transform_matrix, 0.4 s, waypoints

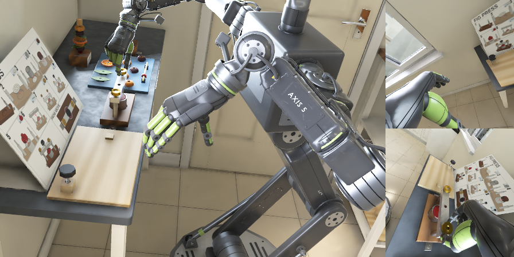R 417 -325 124, -2 0 -100, 60 80 -1, 15, tips 17 27 124, 15 67 126, 7 45 63, -10 43 56, -22 41 51. L 407 358 325, 0 -1 -100, -100 0 0, 96, tips 15 12 123, 21 -106 124, 4 -106 125, -13 -107 122, -28 -104 102. Base. Camera 613 987 806, -28 -78 -56, -96 26 13
right matrix: -0.801 0.599 -0.016 0.417 0.599 0.801 -0.004 -0.325 0.010 -0.013 -1.000 0.124; gripper: 0.015; thumb: 0.017 0.027 0.124; index: 0.015 0.067 0.126; middle: 0.007 0.045 0.063; ring: -0.010 0.043 0.056; little: -0.022 0.041 0.051
left matrix: 0.000 -1.000 0.002 0.407 -1.000 0.000 -0.005 0.358 0.005 -0.002 -1.000 0.325; gripper: 0.096; thumb: 0.015 0.012 0.123; index: 0.021 -0.106 0.124; middle: 0.004 -0.106 0.125; ring: -0.013 -0.107 0.122; little: -0.028 -0.104 0.102
base: 0.000 0.000 0.000

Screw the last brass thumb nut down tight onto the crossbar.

right matrix: -0.989 -0.147 -0.011 0.417 -0.147 0.989 -0.015 -0.325 0.013 -0.013 -1.000 0.124; gripper: 0.024; thumb: 0.016 0.021 0.124; index: 0.015 0.073 0.125; middle: 0.007 0.044 0.068; ring: -0.010 0.042 0.059; little: -0.021 0.040 0.055
left matrix: 0.000 -1.000 0.002 0.407 -1.000 0.000 -0.006 0.357 0.006 -0.002 -1.000 0.325
